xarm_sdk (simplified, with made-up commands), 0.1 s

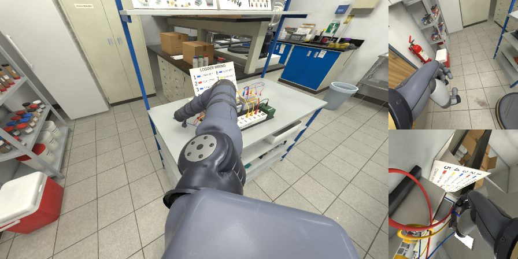R 161 -821 128, -89 -45 -3, 45 -89 9, 0, tips 15 37 105, 18 56 108, 6 45 63, -10 43 56, -22 42 51. L 499 300 243, -17 -30 -94, -86 51 -1, 14, tips 17 -27 107, 17 -68 108, 6 -43 74, -10 -41 66, -21 -39 60. Base. Head -76 42. Camera 70 -78 570, 18 -72 -67, -97 -24 0
right.set_servo_cartesian([161.3, -820.7, 127.7, 111.5, 84.7, -41.8])
right.set_gripper_position(0)
right.move_thumb(15.5, 36.9, 105.0)
right.move_index(18.5, 56.5, 108.0)
right.move_middle(6.3, 44.8, 62.7)
right.move_ring(-10.2, 43.4, 55.9)
right.move_little(-21.8, 41.8, 50.9)
left.set_servo_cartesian([499.1, 300.1, 242.8, -179.6, -20.2, -120.6])
left.set_gripper_position(123)
left.move_thumb(17.4, -26.7, 106.6)
left.move_index(17.4, -67.7, 107.9)
left.move_middle(6.2, -43.4, 74.0)
left.move_ring(-10.1, -40.5, 66.1)
left.move_little(-21.5, -38.9, 59.6)
base.move(0.0, 0.0, 0.0)
head.move(-76.2, 42.1)

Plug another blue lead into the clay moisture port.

right.set_servo_cartesian([160.7, -821.9, 118.6, 115.9, 85.4, -37.3])
right.set_gripper_position(2)
right.move_thumb(20.1, 53.9, 94.8)
right.move_index(22.6, 38.6, 96.3)
right.move_ring(-10.4, 43.7, 55.7)
right.move_little(-21.4, 41.8, 50.9)
left.set_servo_cartesian([499.3, 297.6, 243.5, -179.7, -20.1, -120.6])
left.move_thumb(17.5, -26.5, 106.8)
left.move_middle(6.2, -43.4, 74.1)
left.move_little(-20.6, -39.0, 59.6)
head.move(-76.1, 42.1)
